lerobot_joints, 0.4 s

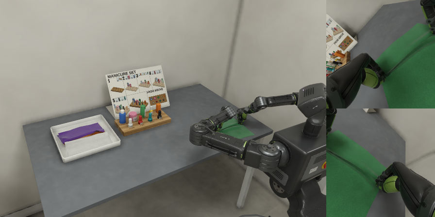R joints 96 40 -101 108 57 -67 72, 530 -128 20, 0 0 -100, 100 8 0, 0, tips 15 40 125, 22 50 126, 4 50 125, -13 47 122, -27 49 109. L joints 87 33 -90 106 51 -77 73, 527 79 20, 1 1 -100, -100 8 -1, 0, tips 15 -33 124, 17 -48 125, 4 -45 125, -13 -47 122, -28 -49 110. Torso joints 277. Base. Camera -488 1033 967, 75 -42 -51, -46 -88 5
{"right_j1.pos": 96.1, "right_j2.pos": 40.3, "right_j3.pos": -101.2, "right_j4.pos": 107.8, "right_j5.pos": 56.9, "right_j6.pos": -67.1, "right_j7.pos": 72.3, "right_grip.pos": 0, "right_thumb_x.pos": 15.0, "right_thumb_y.pos": 39.9, "right_thumb_z.pos": 124.8, "right_index_x.pos": 21.8, "right_index_y.pos": 50.4, "right_index_z.pos": 125.7, "right_middle_x.pos": 4.0, "right_middle_y.pos": 49.9, "right_middle_z.pos": 125.3, "right_ring_x.pos": -12.8, "right_ring_y.pos": 47.4, "right_ring_z.pos": 121.9, "right_little_x.pos": -27.2, "right_little_y.pos": 48.9, "right_little_z.pos": 109.2, "left_j1.pos": 86.7, "left_j2.pos": 33.2, "left_j3.pos": -89.5, "left_j4.pos": 106.4, "left_j5.pos": 50.9, "left_j6.pos": -76.8, "left_j7.pos": 72.7, "left_grip.pos": 0, "left_thumb_x.pos": 14.9, "left_thumb_y.pos": -33.1, "left_thumb_z.pos": 123.6, "left_index_x.pos": 17.1, "left_index_y.pos": -48.2, "left_index_z.pos": 124.6, "left_middle_x.pos": 3.8, "left_middle_y.pos": -45.3, "left_middle_z.pos": 124.6, "left_ring_x.pos": -12.8, "left_ring_y.pos": -47.2, "left_ring_z.pos": 121.6, "left_little_x.pos": -28.0, "left_little_y.pos": -49.1, "left_little_z.pos": 109.5, "t1.pos": 276.6, "forward.pos": 0.0, "left.pos": 0.0, "turn_left.pos": 0.0}

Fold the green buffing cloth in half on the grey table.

{"right_j1.pos": 98.1, "right_j2.pos": 40.6, "right_j3.pos": -99.6, "right_j4.pos": 108.0, "right_j5.pos": 59.6, "right_j6.pos": -68.9, "right_j7.pos": 70.8, "right_grip.pos": 0, "right_thumb_x.pos": 17.4, "right_thumb_y.pos": 62.1, "right_thumb_z.pos": 116.0, "right_index_x.pos": 20.0, "right_index_y.pos": 37.3, "right_index_z.pos": 119.7, "right_middle_x.pos": 4.9, "right_middle_y.pos": 43.9, "right_middle_z.pos": 122.2, "right_ring_x.pos": -12.8, "right_ring_y.pos": 47.8, "right_ring_z.pos": 121.9, "right_little_x.pos": -27.3, "right_little_y.pos": 49.6, "right_little_z.pos": 109.2, "left_j1.pos": 88.6, "left_j2.pos": 33.3, "left_j3.pos": -87.8, "left_j4.pos": 106.7, "left_j5.pos": 53.5, "left_j6.pos": -78.6, "left_j7.pos": 71.5, "left_grip.pos": 0, "left_thumb_x.pos": 17.2, "left_thumb_y.pos": -49.7, "left_thumb_z.pos": 117.8, "left_index_x.pos": 19.2, "left_index_y.pos": -36.3, "left_index_z.pos": 119.6, "left_middle_x.pos": 4.7, "left_middle_y.pos": -41.8, "left_middle_z.pos": 122.3, "left_ring_x.pos": -12.8, "left_ring_y.pos": -47.2, "left_ring_z.pos": 121.6, "left_little_x.pos": -27.9, "left_little_y.pos": -49.0, "left_little_z.pos": 109.5, "t1.pos": 276.7, "forward.pos": 0.0, "left.pos": -0.1, "turn_left.pos": 0.0}
